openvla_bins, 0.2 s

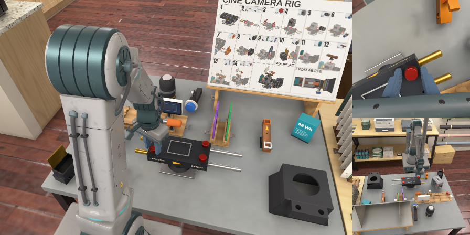R -79 103 867, 2 71 71, -81 -40 42, 34. Base. Camera 795, -2 -71 -71

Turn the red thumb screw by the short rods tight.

128 128 128 127 109 109 1 128 128 128
